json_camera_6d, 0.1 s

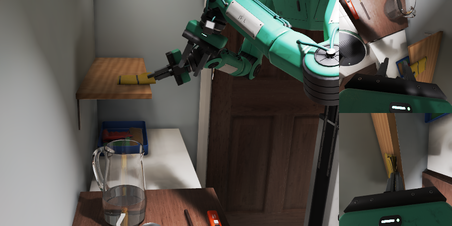R -61 -120 1253, -93 37 2, 35 88 31, 3. L 57 -128 1052, -41 80 43, -83 -52 18, 40. Base. Camera 618, 2 -96 -30
{"right": {"position": [-0.061, -0.120, 1.253], "rotation": [-0.099, -0.299, 0.949, 0.353, 0.881, 0.314], "gripper": 0.003}, "left": {"position": [0.057, -0.128, 1.052], "rotation": [-0.371, 0.283, -0.884, -0.832, -0.524, 0.181], "gripper": 0.040}, "base": [0.000, 0.000, 0.000]}

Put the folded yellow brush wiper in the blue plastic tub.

{"right": {"position": [-0.059, -0.123, 1.252], "rotation": [-0.098, -0.300, 0.949, 0.358, 0.879, 0.315], "gripper": 0.004}, "left": {"position": [0.057, -0.128, 1.052], "rotation": [-0.371, 0.283, -0.884, -0.832, -0.524, 0.182], "gripper": 0.040}, "base": [0.000, 0.000, 0.000]}
